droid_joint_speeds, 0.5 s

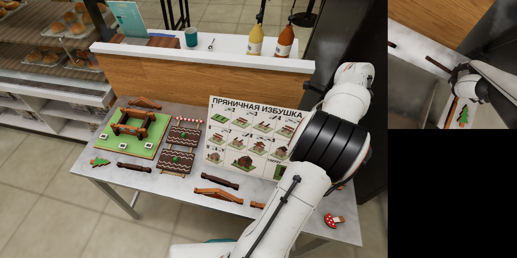R joints 39 38 76 -21 79 -34, 528 -355 91, -53 31 -79, 70 -36 -61, 0, tips 46 111 134, 41 156 172, 7 57 91, -14 54 84, -31 53 78. Torso joints 528. Base. Camera 60 41 837, 60 6 -80, -2 -100 -9

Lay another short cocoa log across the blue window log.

[0.20, 0.18, -0.29, -0.06, 0.15, -0.25, 1.00, 0.000, 0.000, 0.000, 0.000, 0.000, 0.000, 0.000, 0.000, 0.000, 0.000, 0.000, 0.000, 0.000, 0.000, 0.000, 0.000, 0.000, 0.000, 0.000]
